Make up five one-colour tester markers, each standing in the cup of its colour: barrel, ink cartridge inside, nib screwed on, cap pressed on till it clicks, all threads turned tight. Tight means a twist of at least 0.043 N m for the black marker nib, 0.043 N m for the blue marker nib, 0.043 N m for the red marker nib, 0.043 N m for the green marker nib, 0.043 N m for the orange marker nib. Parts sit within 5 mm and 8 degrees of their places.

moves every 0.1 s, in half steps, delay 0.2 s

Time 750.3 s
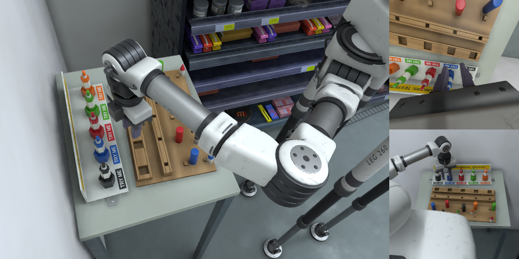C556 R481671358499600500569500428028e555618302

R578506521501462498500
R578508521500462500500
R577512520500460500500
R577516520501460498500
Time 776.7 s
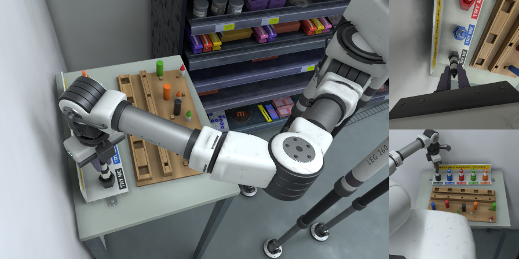C556 R462673334500600500585500552016e549617306

R498500499500612500500
R500502500500612500500
R500502500500610500500
R498502499500610500500
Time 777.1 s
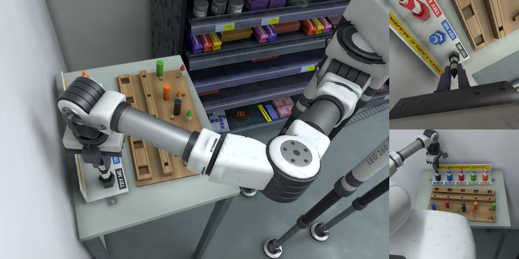C556 R462673334500600500597500474016e548619306

R498502499500610500500
R498502499500612500500
R498502499500612500500
R498502499500610500500
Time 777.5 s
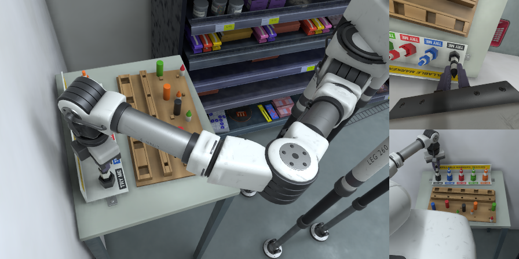C556 R462673334500600500549500413016e548621306

R498502499500602500510
R498502499500564500506
R500502500499514502500
R500500500499456502500
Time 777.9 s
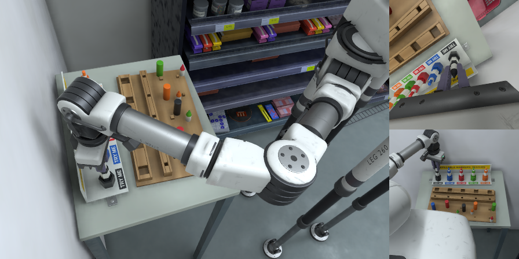C556 R462673334501600500484500401021e548622306

R500498500499412502500
R500498500500392500500
R500500500500390500500
R500500500500390500500e500500500
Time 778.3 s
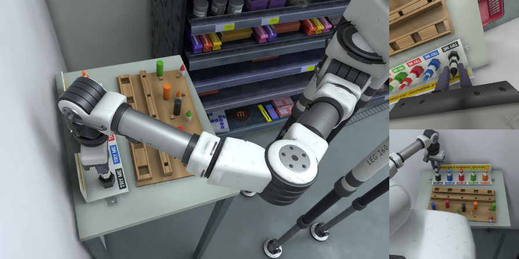C556 R462673334500600500534500406022e548621306

R500500500500388500500
R500500500500388500500
R500500500499390502500
R502500501497390500500
